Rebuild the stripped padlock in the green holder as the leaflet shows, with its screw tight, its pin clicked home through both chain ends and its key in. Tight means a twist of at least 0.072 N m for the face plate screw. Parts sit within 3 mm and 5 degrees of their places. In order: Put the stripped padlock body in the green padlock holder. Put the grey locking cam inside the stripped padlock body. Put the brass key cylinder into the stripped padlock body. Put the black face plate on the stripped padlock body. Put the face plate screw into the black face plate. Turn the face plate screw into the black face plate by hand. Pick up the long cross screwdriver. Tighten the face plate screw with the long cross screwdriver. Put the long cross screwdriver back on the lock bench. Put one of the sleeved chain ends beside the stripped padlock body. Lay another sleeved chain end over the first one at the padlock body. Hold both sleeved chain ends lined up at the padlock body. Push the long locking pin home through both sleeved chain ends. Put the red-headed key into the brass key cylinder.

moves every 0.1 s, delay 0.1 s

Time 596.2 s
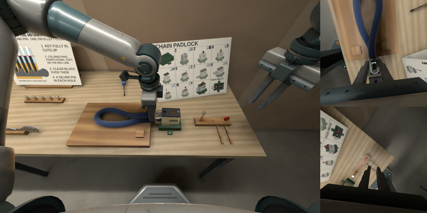C550 R582581320500600500550500413021e654520274 L489611329500600500502500600036e411512330 E500550

L506498498
L506498498
L506498499
L506498499
L506498499
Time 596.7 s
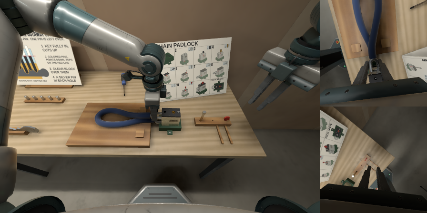C550 R582581320500600500550500413021e654520274 L492611329500600500502500600036e413512330 E500550

L506498499500500499500
L506499499500500498500
L506499499500500496500
L506499498500500496500
L504499498500500496500
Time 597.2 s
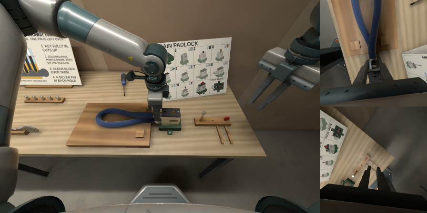C550 R582581320500600500550500413021e654520274 L495611329502600500502500600036e414513331 E500550

hold
hold
hold
L500499499500500499518
hold
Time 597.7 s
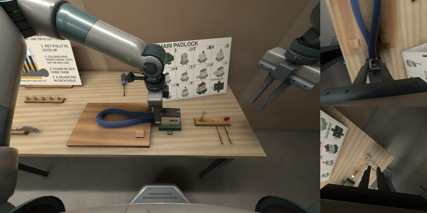C550 R582581320500600500550500413021e654520274 L496611329505600500502499600036e414514331 E500550

hold
hold
hold
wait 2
R492501501500500500511 L495491499
R483503504 L490484498
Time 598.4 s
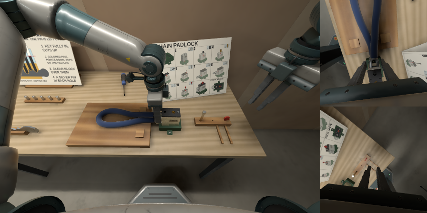C550 R582581320500600500550500413021e654520274 L496611329506600500502500600054e413514331 E500550

R469509509 L476476498500504501500
R457514513 L463474496500508501500e465485482
R449519515 L450472495501513502500
R446521516e461484551 L442471494501515502500
R446522516e458487551 L438471493500516502500
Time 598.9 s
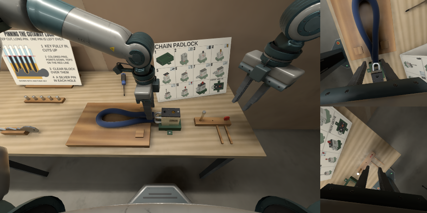C550 R570586324501600500550500413032e645515287 L486603328504600500509499600054e402509325 E500550

R448522516e457491549 L437470493500516502500
R455523513e462498543 L437471493500516502500
R465523510e470503534 L437470494500517503500
R479523505500500501500e481508523 L438471494500517503500
R490521502 L441472494500516503500
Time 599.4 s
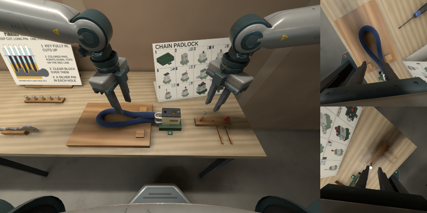C550 R550596330501600500550499413032e629511306 L460591325503600501533498594054e377507309 E500550

R497515499 L450476494500513503500
R500507499 L463482495499510502500
L478489497
hold
hold
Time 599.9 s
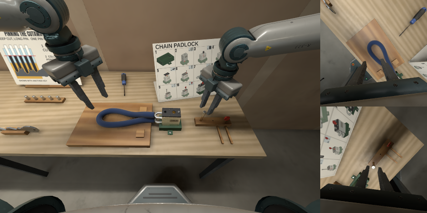C550 R547602331500600500550500413032e627514310 L441581324501600500550500587054e361510295 E500550

hold
hold
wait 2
R499499499
L501499500
hold
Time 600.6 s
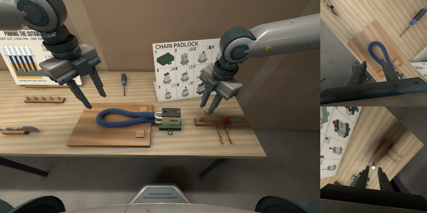C550 R547602331500600500550500413032e627514309 L440581324500600500550500587054e360510294 E500550

hold
hold
R494493498500501500529 L504507501500495495460
R486487498500503500500 L508515505500488488460
R469486498500508500500 L513527509498480480460
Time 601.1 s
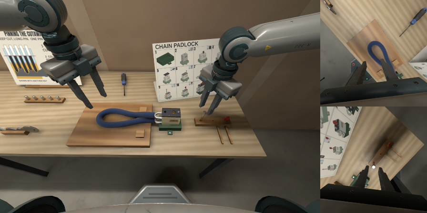C550 R546601331500600500549500413052e626514310 L441582324502600500547499588040e360511295 E500550

R453491498500513500500e456482525 L515534512496474474487e470543481
R441495497500517500500 L517540514493471470500e470548478
R437497497500518500500 L517540514491471470500
R436497496500518500500 L515538511492477476500
R437497496500518500500 L511534507494485483500
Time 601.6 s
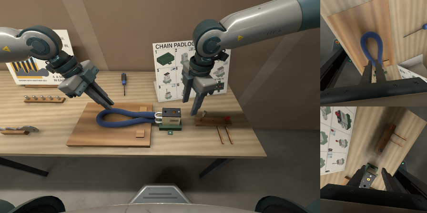C550 R526597330501600500530500405061e609506319 L448597330539592499510497599012e350527287 E500550

R437497496501519501500e435488521 L507529503497492491500
R440499497501518501500e437489516 L504524501
R448504497501515501500 L502515499
R461511497500511501500
R478518498500507501500
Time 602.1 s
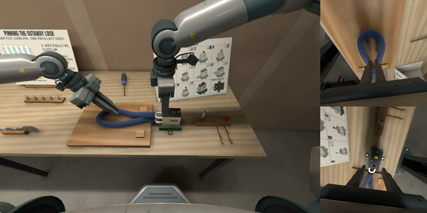C550 R500598329501600500505500400061e582501327 L450608331549587500500500600012e347537285 E500550

R491520499
R499515499
hold
R501502499
hold
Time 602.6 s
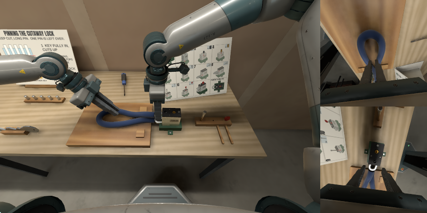C550 R496604328500600500501500400061e575504330 L450609331549587500500500600012e346537285 E500550

hold
hold
hold
R502499499 L502499499
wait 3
R501506499 L500506499
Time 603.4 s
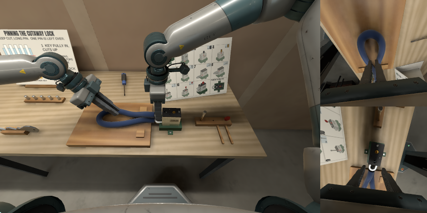C550 R496604329500600500501500400061e575504330 L450609331549587500500500600012e346537285 E500550

R501513499 L500513499
R502521499 L499520499500500499500
R501524500e495513507 L499522500
R501526499 L499522499
R501525499 L499519499
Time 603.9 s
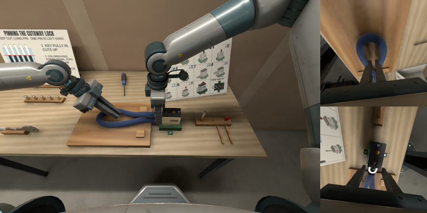C550 R497611329500600500501500400061e574508332 L449615331550587500500500600012e346540285 E500550

R501523499 L500513498
R502519500 L500506499
R502512499
R501505499
hold
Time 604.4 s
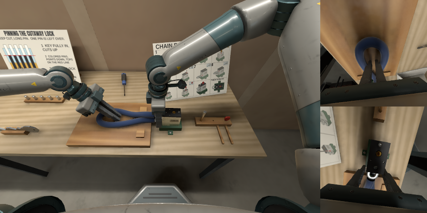C550 R497620329500600500501500400061e572513334 L449620331550586500500500600012e346543285 E500550

hold
R501500499500500500460
R501500499500500500460
R501499499500500500460
R501499499500500500490
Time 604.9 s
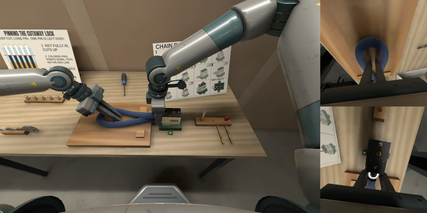C550 R497620329500600500501500400037e572513335 L449620331550586500500500600012e346543285 E500550

R501499499500500500490
R501499499501500500490
hold
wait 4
L506499498500500500517
L511499498500500500534
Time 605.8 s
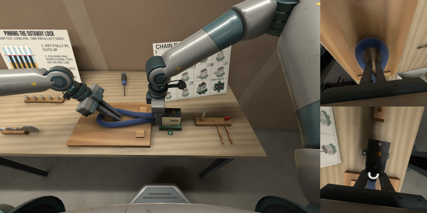C550 R497620329500600500500500400036e572513335 L449620331550586500500500600012e346543285 E500550

L515499497e507495512
L515499497500500500522
L516499497
L515498498500500500517
L514498498
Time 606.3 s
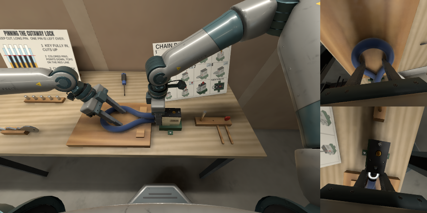C550 R497620329501600500500500400036e572513335 L454620330550587500500500600063e349541289 E500550

L511498498
L510499498
L509499498
hold
L505499499
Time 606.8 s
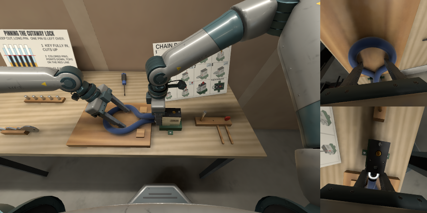C550 R497620329500600500501500400036e572513335 L458620330550587500500500600080e351541293 E500550

hold
hold
hold
L502499498501500500490
L502499498501500500490
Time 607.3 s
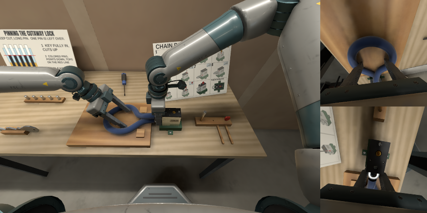C550 R497620329500600500501500400036e572513335 L459620330550587500500500600070e351541294 E500550

L501499499500500500492
hold
hold
hold
L499495498
L497486498
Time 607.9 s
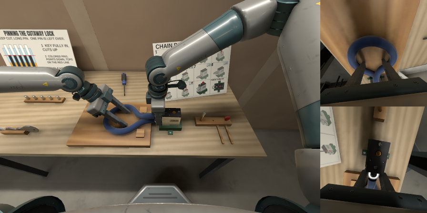C550 R497620329500600500501500400036e572513335 L459620330550586500500500600062e351541294 E500550

L494478499
L493474499
L494478499
L497486499
hold
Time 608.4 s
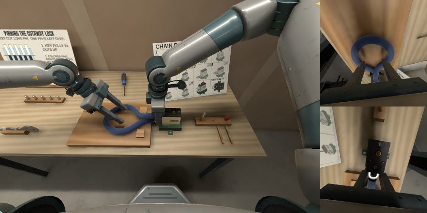C550 R497620329500600500501500400036e572513335 L456612330550586500499500600062e349538290 E500550

hold
hold
R501499499500500501521
hold
hold
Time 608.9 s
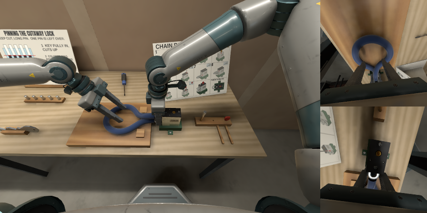C550 R497620329500600500501500400050e572513335 L456611330550586500500500600062e349538290 E500550

R501500499500500500500
hold
hold
hold
hold
R501492499 L496489497503504505500e503488502
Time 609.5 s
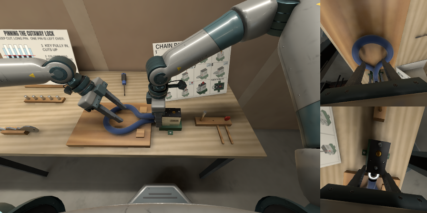C550 R497620329500600500501500400057e572513335 L456611330550586500500500600062e349538290 E500550

R501484499 L490477495505509510500e506476503
R500473499 L482460492508517519500e511463507
R500466498 L476449488509524525500e518453510
R500462498 L472442487509528529500e524447512
R502462499 L471441487507529530500e528445512
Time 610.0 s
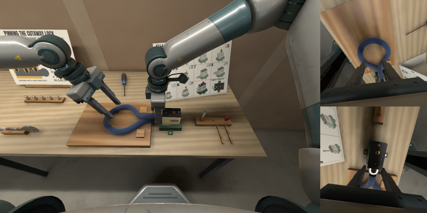C550 R496610329500600500500500400057e574507332 L448596327527596500525493597062e354523292 E500550

R508464499 L475450488504525526500e526454510
R518467500 L481461491502519520500e522465508
R534476500 L489477494500512512500
R549485501500500500475e549495484
R558493501e557500481
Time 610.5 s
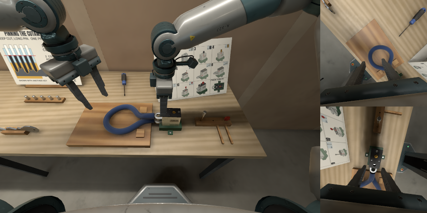C550 R503598329500600501501501400057e581501328 L441581324501600501550499587062e360510294 E500550

R562496501 L501499499500500501500
R562497500 L501499499
R562497500
R562497501e557511471
R560497501e553511469
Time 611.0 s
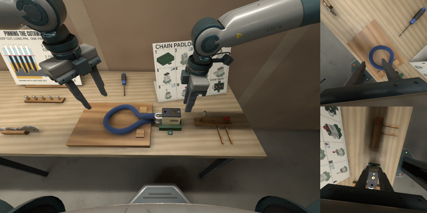C550 R529596330499600500501500400032e607503318 L440581324500600500550500586062e361509294 E500550

R552501500e544512473
R542507499499501499500e534515480
R526514500e519514491
R513518500
R504514500
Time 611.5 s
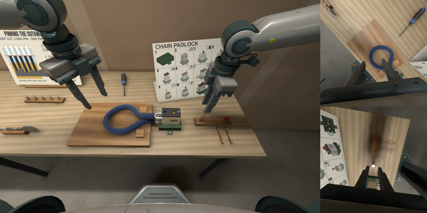C550 R547599331499600500500500400032e625508308 L440581324500600500550500586062e360509294 E500550

hold
hold
hold
hold
hold
R499499499
